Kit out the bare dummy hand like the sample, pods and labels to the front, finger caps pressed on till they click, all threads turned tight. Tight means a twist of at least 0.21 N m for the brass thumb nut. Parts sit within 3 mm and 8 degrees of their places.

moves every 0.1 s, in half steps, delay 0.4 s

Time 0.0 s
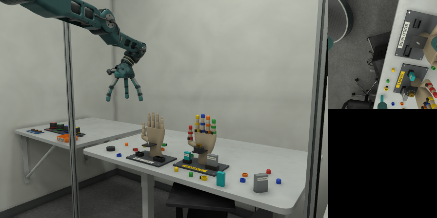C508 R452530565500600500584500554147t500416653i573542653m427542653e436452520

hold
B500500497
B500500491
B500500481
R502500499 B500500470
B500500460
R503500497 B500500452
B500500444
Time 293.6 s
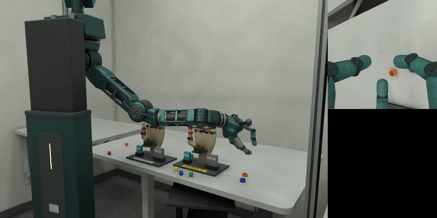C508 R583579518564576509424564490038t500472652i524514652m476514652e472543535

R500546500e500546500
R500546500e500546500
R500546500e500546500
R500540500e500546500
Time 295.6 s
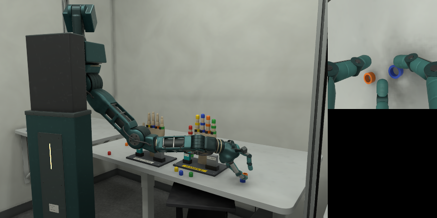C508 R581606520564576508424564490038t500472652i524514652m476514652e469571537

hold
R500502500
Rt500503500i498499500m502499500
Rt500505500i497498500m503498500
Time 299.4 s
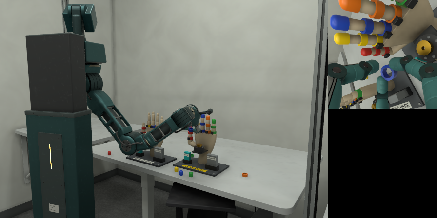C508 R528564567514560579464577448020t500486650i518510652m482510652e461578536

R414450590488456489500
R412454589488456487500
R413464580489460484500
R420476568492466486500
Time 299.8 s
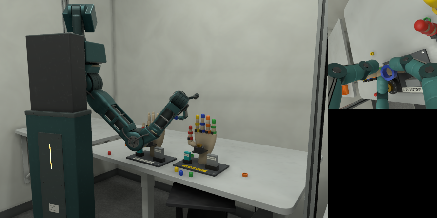C508 R511553585493566575487574434020t500486650i518510652m482510652e467575542

R434490551494472487500
R450502536495478491500
R472514519498488494500
R490520507
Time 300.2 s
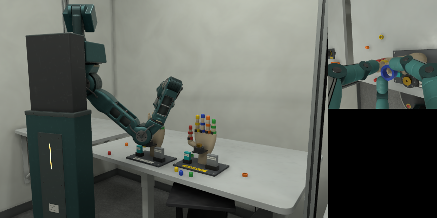C508 R493545602480574565514567428020t500486650i518510652m482510652e473571553

R498516501
hold
R500500500500498500500
hold
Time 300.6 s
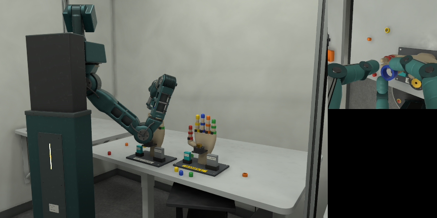C508 R484546608477577560527564428020t500486650i518510652m482510652e473572561

hold
R500500500
R498502499
R497504497
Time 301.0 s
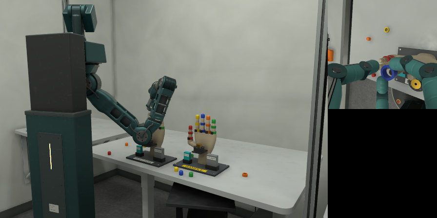C508 R483547608477577560528564429020t500486650i518510652m482510652e472573561

R497506497
R498510499
R498512501
R500512500
R500512500
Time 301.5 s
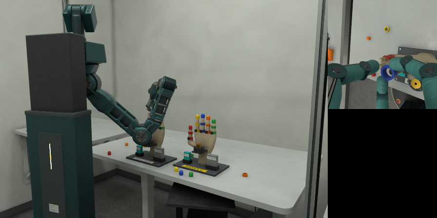C508 R483548608477577560528564429020t500486650i518510652m482510652e471573561

R500512500
R500512500
R500512500
R500512500
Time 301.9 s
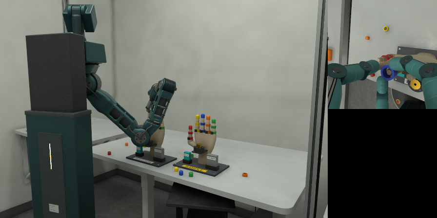C508 R483550608477577560528564429020t500486650i518510652m482510652e470575560

R500512500
R500512500
R500512500
R500512500
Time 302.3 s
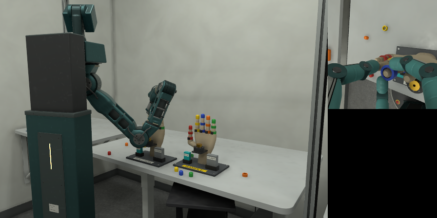C508 R483553608477577560528564429020t500486650i518510652m482510652e468577560

R500512500
R500512500
R500512500
R500512500
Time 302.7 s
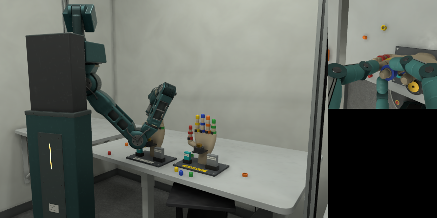C508 R483555608477577560528564429020t500486650i518510652m482510652e467578560

R500512500
R500512500
R500512500
R500510500
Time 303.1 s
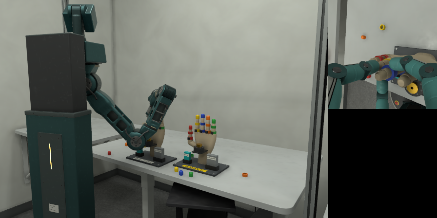C508 R483558608477577560528564429020t500486650i518510652m482510652e465580560

hold
hold
hold
Rt500499501i495497498
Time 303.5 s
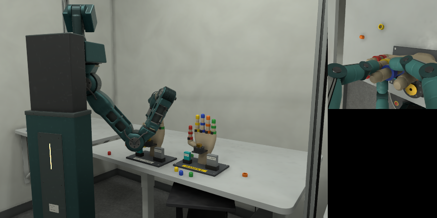C508 R483560607477577560528564429020t500486650i518510652m482510652e463581560

Rt500495501i499499499m502499499
Rt500491502i502501500m498501500
Rt500491502i504502501m496502501
hold
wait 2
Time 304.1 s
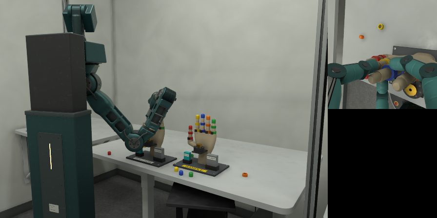C508 R483561607477577560528564429023t500483651i518511652m482511652e463581560

hold
R500486500
R500470500
R500452500
R500442500t500498500i502501500m498501500
R503446497501502502500t500497500
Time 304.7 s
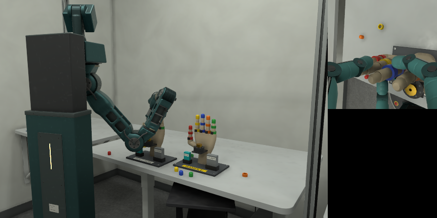C508 R483561607477577560528564429033t500475653i522512653m479512653e463581560

R508460493501504502500
R525478480505508503500
R541494463508514506500
R560506442513524509500
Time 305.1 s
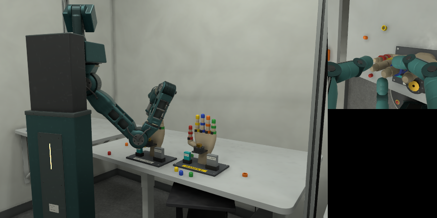C508 R483552607477577560528564429034t500475653i522513653m478513653e469576560

R574514428516530510500
R586522418518536511500
R589526413518540511500
R591528412518544511500
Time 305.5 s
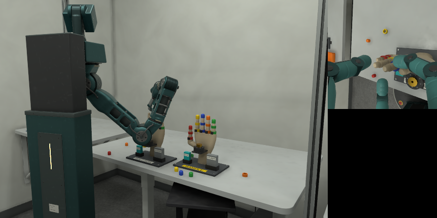C508 R488546604478574563522567429037t500473653i523513653m477513653e472573556

R591528414517546509500
R592532418516546510500
R595534419514546511500
R596538423510546512500
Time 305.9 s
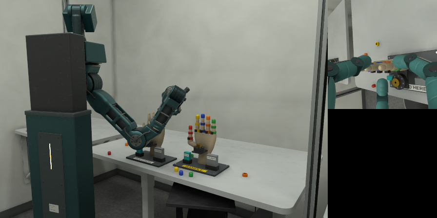C508 R505550588489564576500576435037t500473653i523513653m477513653e468575545

R597540427508548512500
R598544429506548513500
R596546431504548513500
R597550435500546515500
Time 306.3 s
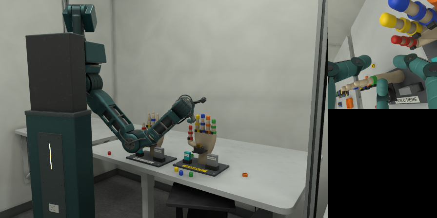C508 R525556571510555583475582449037t500473653i523513653m477513653e464575536

R596554438498546513500
R597558442493546512500
R597562448489546514500
R597566454481546512500
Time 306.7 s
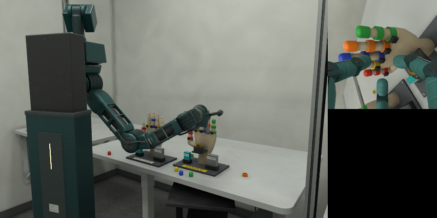C508 R545565556531552579452581465037t500473653i523514653m477513653e464574532

R594570459474546510500
R590572467464542507500
R584572473459538504500
R566566482458530500500
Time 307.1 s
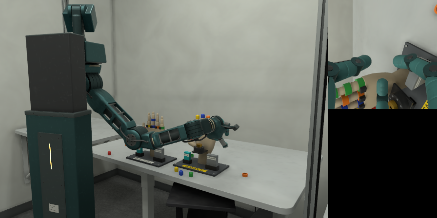C508 R565577543548559565436574481037t500473653i523514653m477513653e468569531

R545556491464522498500
R524542497477512499500
R511526501489506499500
R502514501
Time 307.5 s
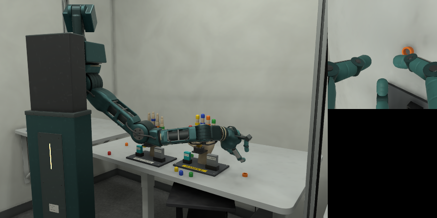C508 R584592534559573535427567486037t500473653i523514653m477513653e475564535

hold
R501500502
hold
hold
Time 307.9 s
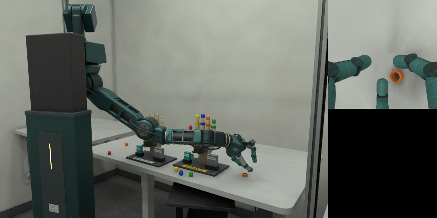C508 R590602532562577515425564482037t500473653i523514653m477513653e478561539

R497502505
R494504508
R492510515
R490514516498500501500
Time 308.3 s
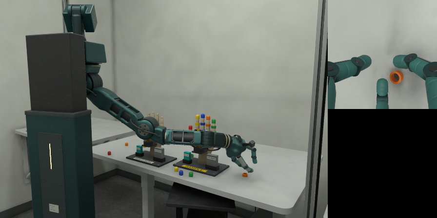C508 R590602532563577515425564482037t500473653i523514653m477513653e478561540

R489522514
R492526509
R497526505
R499522502
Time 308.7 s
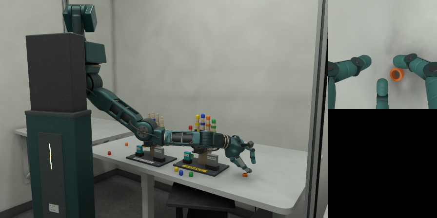C508 R589604534563577515425564482037t500473653i523514653m477513653e477563541

R500514500
R500508500
hold
hold
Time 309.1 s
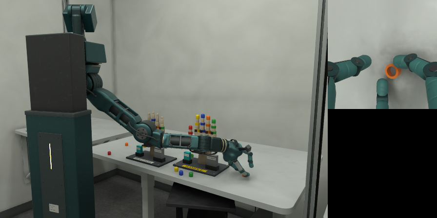C508 R588609536562577514425564482037t500473653i523514653m477513653e476566542

hold
Rt500505500i495497500m505497500
hold
Rt500506500i495497500m505497500
Rt500502499i498499499m502499499
Rt500504498i494497497m506497497
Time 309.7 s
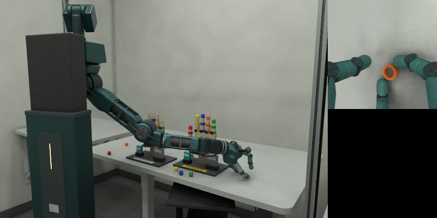C508 R588610536562577514425564482037t500473653i523513653m477513653e476565542

Rt500505498i492495496m508495496
hold
hold
hold
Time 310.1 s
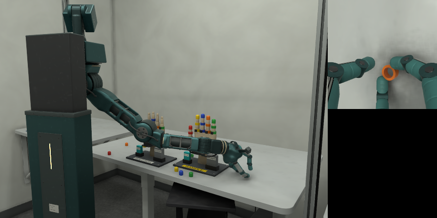C508 R588610536562577514425564482026t500479652i519511653m481511653e476565542

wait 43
R500492500
R498480501502498499500
R492460502506496498500
R483442505513492496500
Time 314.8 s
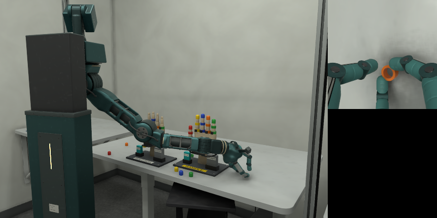C508 R588610536562577514425564482021t500484650i518510652m483510652e476565542

R464424511521484494500
R442414515527476492500
R423410523527472492500
R413412530525468493500
